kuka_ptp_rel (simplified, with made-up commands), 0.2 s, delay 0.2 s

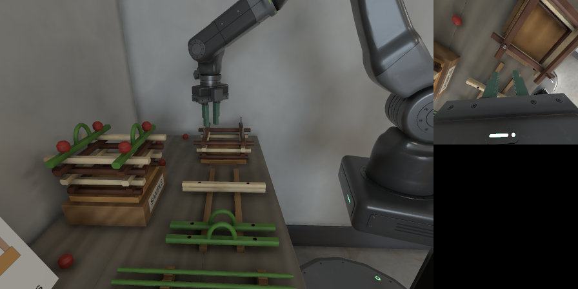R joints -1 41 81 0 58 36, 587 -54 172, 1 0 -100, -56 -83 0, 27. Torso joints 428. Base. Camera 331 597 397, 31 -86 -40, -94 -34 -1

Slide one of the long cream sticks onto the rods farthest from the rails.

PTP_REL {A1 -5.33, A2 -1.01, A3 5.08, A4 -0.10, A5 -3.99, A6 -10.09}
